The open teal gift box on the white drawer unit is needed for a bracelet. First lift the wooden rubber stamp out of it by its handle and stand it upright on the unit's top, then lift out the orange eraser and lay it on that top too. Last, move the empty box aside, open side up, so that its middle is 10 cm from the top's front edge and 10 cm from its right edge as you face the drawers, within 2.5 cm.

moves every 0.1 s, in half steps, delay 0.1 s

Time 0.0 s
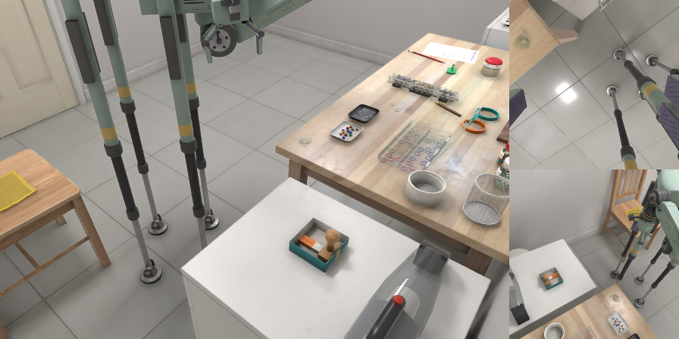C539 R486604492506600493402504480120e551568549

hold
R503502494
R510508481496498498500
R520516463492496497500
R528524446490494497500
R538532427487492495500
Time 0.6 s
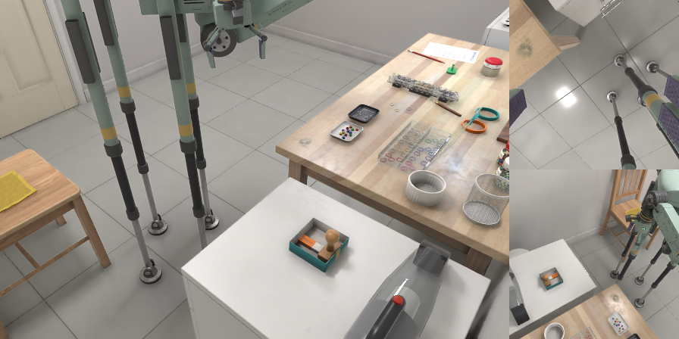C539 R489607487507599490403505478120e551568549

R544536414483490494500e508514481
R550538409481490494500e508518479
R551540405481490494500e507518477
R551542405481490494500e509522471
R549540405479490492500e517546458
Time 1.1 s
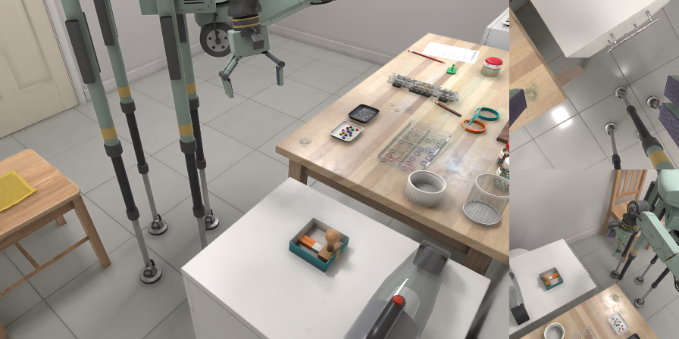C539 R501617464513597478405505468120e553571544

R549540405479490492500e517550454
R549542403481490494500e509538459
R549540405483490494500e504526463
R549540407483490494476
R551544405483492494500
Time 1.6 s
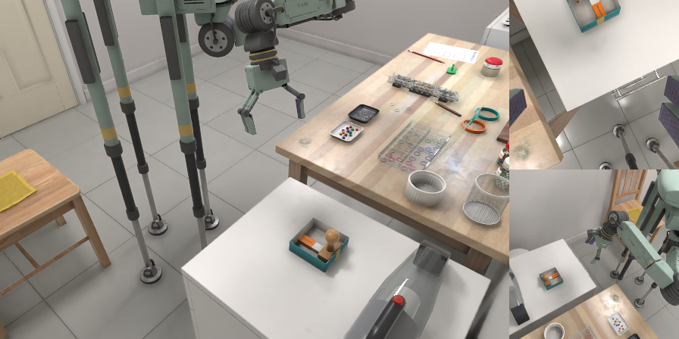C539 R513627440520592466409505459120e556581533

R549546405483492494500
R549550407481490494500
R548552412479490494500
R545552420479490494500
R536548431479490494500
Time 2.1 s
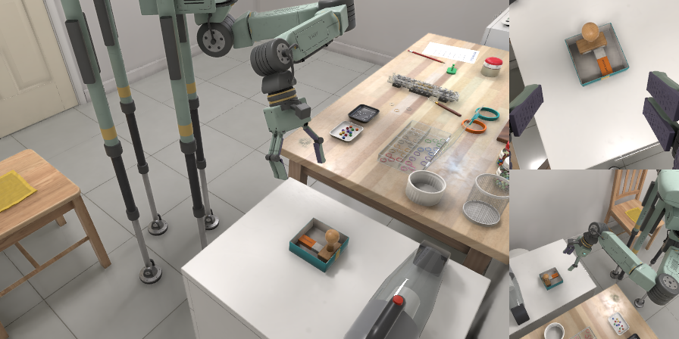C539 R526640417527585455413503451096e556588523

R528540450483490494500
R517528470487494495500
R510518485492496497500
R503508494
R500500498498500498500
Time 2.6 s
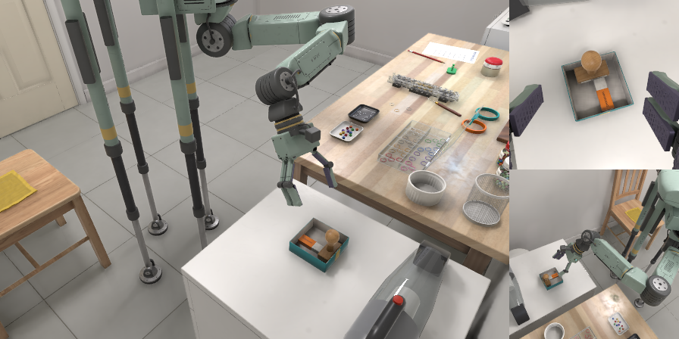C539 R531647408533579449416500446096e556595518

hold
R500500500500500500460
R503506496500500500460
R509516489500500500460
R518530480500500500460
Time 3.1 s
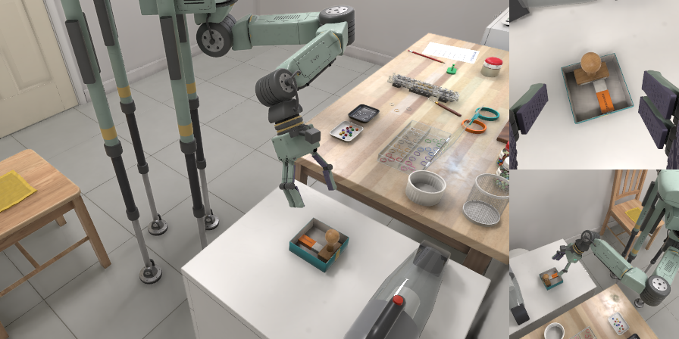C539 R531648407534578448416500446085e556595518

R527546471500500500467
R530554464
R530556462
R524552465
R521542471
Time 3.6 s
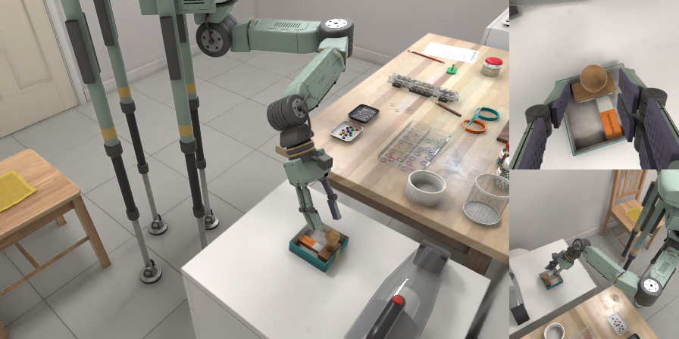C539 R538660399534579448416500446048e555602513

R513530478
R510522485498500500480
R505514491
R503506496
hold
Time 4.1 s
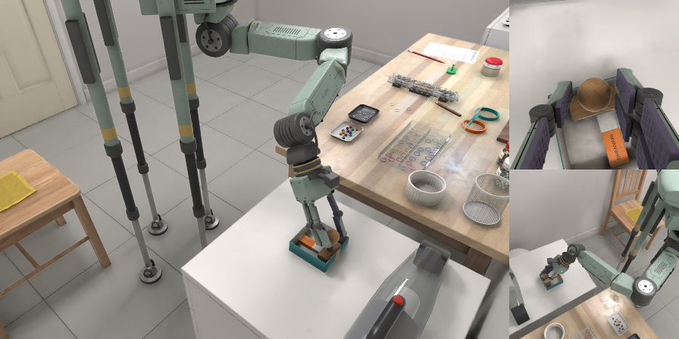C539 R541667395534578448416500446039e554607510

hold
R500500500500500500495
hold
hold
R500494500
R500480500
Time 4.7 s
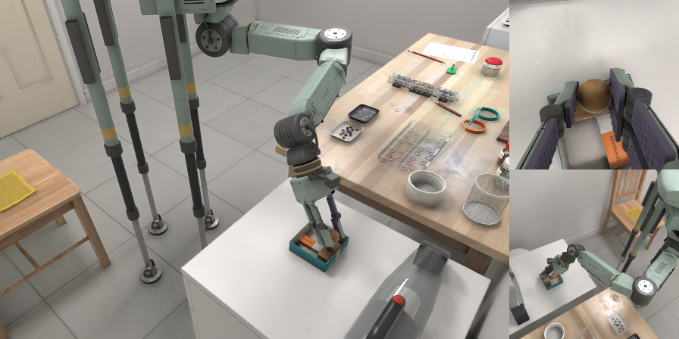C539 R541667395534578448416500446029e554607510

R502462500
R506446499
R512448499
R516464498
R514482498
